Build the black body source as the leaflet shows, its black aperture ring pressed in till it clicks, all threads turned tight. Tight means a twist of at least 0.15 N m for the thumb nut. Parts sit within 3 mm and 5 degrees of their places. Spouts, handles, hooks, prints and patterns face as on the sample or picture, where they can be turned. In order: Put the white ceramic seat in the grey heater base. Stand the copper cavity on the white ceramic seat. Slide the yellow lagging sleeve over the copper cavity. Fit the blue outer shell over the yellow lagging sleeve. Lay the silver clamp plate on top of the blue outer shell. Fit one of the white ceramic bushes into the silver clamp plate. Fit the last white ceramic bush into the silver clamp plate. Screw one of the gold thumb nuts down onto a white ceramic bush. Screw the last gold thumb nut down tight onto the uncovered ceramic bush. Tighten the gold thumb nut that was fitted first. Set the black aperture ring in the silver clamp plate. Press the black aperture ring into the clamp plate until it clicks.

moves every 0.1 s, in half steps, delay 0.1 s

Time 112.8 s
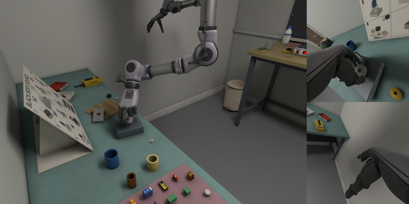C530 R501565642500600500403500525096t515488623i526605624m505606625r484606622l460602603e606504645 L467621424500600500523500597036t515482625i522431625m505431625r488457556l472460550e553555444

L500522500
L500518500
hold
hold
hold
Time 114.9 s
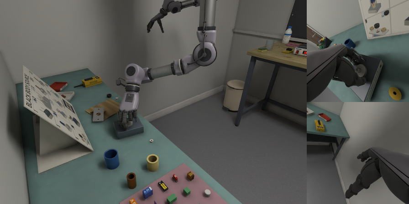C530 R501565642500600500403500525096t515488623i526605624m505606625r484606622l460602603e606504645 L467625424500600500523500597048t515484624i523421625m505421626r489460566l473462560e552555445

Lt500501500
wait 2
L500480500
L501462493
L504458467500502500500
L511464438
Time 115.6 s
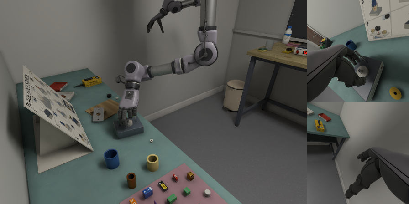C530 R501565642500600500403500525096t515488623i526605624m505606625r484606622l460602603e606504645 L467621423500600500523500597049t515485624i523421625m505421626r489460566l473463560e553554443

L516480415
L517494404
L518500397
L516500398
L518500397
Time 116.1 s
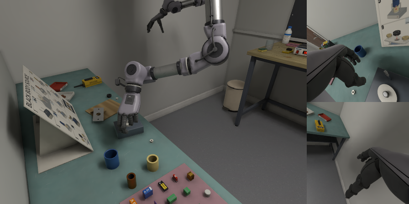C530 R501565642500600500403500525096t515488623i526605624m505606625r484606622l460602603e606504645 L470616401500600500524500597049t515485624i523421625m505421626r489460566l473463560e556546422

L519500398
L518500397
L516500398
L518500397
L518500401
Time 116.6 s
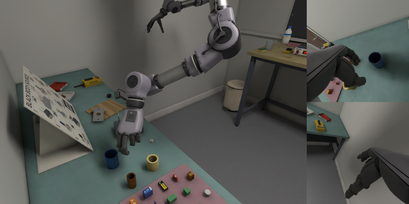C530 R501565642500600500403500525096t515488623i526605624m505606625r484606622l460602603e606504645 L475616374500600500524500597049t515485624i523421625m505421626r489460566l473463560e555532403

L516500411
L513500428
L510508451
L506514475
L501512493
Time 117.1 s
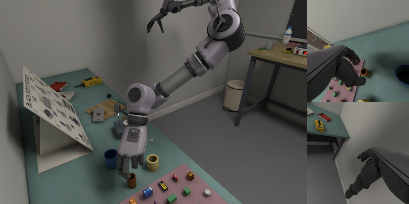C530 R501566642500600500403500525096t515488623i526605624m505606625r484606622l460602603e606504645 L478617352500600500524500597049t515485624i523421625m505421626r489460566l473463560e552525396

hold
L500500500
hold
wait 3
L500516500t500497500i500503500m500503500
L500534500t500493499m500504499l500500499
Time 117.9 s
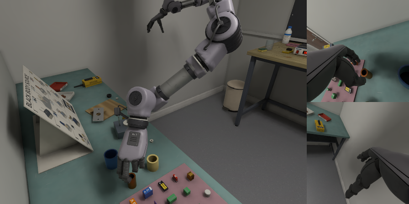C530 R501565642500600500403500525096t515488623i526605624m505606625r484606622l460602603e606504645 L478618351500600500524500597049t515485624i523421625m505421626r489460566l473463560e551528398

L501544502t500499500i500501500m500501500l500499500
L500542500t500496500i500503500m500503500l500499500
L500532500t500502500i500501500m500500501l500500501
L498524501t500501500l500501500
L500514500m500499500
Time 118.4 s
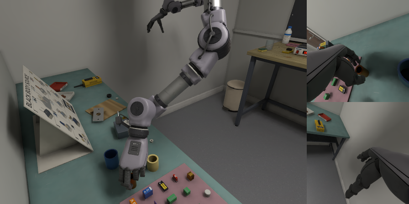C530 R501565642500600500403500525096t515488623i526605624m505606625r484606622l460602603e606504645 L479628351500600500524500597042t515481624i523425625m505424626r489460566l473462560e546536406

hold
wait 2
Lt500499500i500502500m500502500
Lt500495500i499505500m500505500
Li499505500m500505500
Lt500496500i499505500m500506500
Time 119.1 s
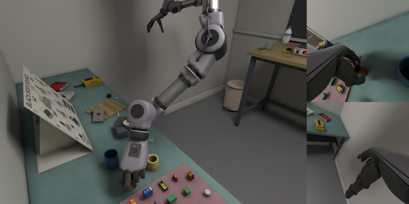C530 R501565642500600500403500525096t515488623i526605624m505606625r484606622l460602603e606504645 L478630351500600500524500597039t515481624i523426626m505426626r489460566l473463559e546536407

Lt500497500i499506500m500506500
Lt500497500i499506500m500506500
Lt500496500i499506500m500506500
Lt500496500i499506500m500506500
Lt499500500i500502499m500501499
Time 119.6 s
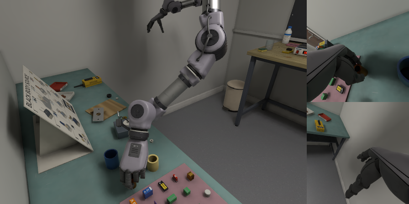C530 R501565642500600500403500525096t515488623i526605624m505606625r484606622l460602603e606504645 L478629351500600500524500597025t515475624i522435626m505435626r489460566l473463559e546536407

Lt500493498i500504498m500503498r500500499l500500499
Lt501486496i500506497m500505497r500500497l500500498
Lt502482495i499508498m500507497l500500497
L500496500r500500497
L499480503i499509498m500508497r500500497l500500498
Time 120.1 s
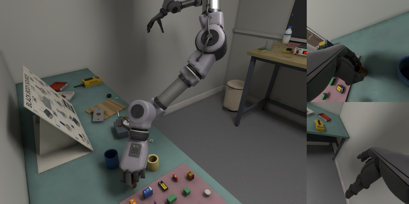C530 R501565642500600500403500525096t515488623i526605624m505606625r484606622l460602603e606504645 L479630351500600500524500597022t515474624i522436625m505436625r489460563l473463557e546536407

L497462512l500500498
L491454542r500500497l500500498
L488456574
L486460593r500499497l500499498
L483458596
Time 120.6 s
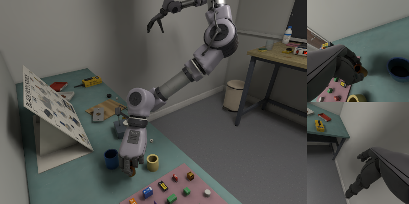C530 R501565642500600500403500525096t515488623i526605624m505606625r484606622l460602603e606504645 L477621360500600500524500597022t515474624i522436625m505437625r489460559l473463554e553531402

L481458597
L481460602r500499499l500499498
L482462599
L480460600
L483460596
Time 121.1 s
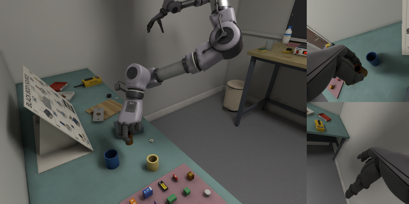C530 R501565642500600500403500525096t515488623i526605624m505606625r484606622l460602603e606504645 L473610386500600500524500597022t515474624i522437626m505437625r488458557l473461551e557535406

L482460599r500499499l500499500
L484462598
L482462594
L483466587
L487474570
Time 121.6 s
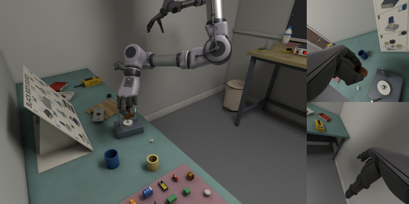C530 R501565642500600500403500525096t515488623i526605624m505606625r484606622l460602603e606504645 L469600412500600500524500597022t515474624i522437626m505437625r488457556l472460551e556547424

L492488550
L495502527
L498504510
L499502503
hold
